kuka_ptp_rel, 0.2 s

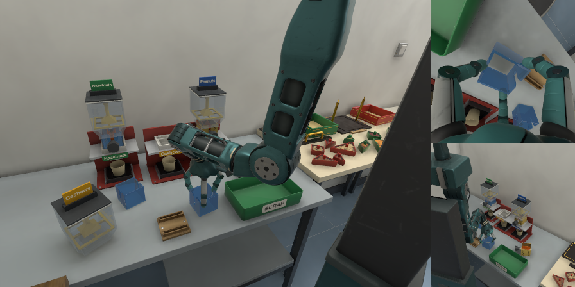R joints -10 -2 92 -38 -105 -72, 345 -19 76, 0 0 -100, 22 97 0, 75, tips 0 -41 152, 41 24 152, -42 24 152. Torso joints 798. Base. Camera -94 402 611, 60 -64 -49, -71 -70 4

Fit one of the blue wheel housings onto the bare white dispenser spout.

PTP_REL {A1 0.02, A2 -0.10, A3 1.74, A4 -0.29, A5 -1.28, A6 -1.06}
GRIP(60.2)
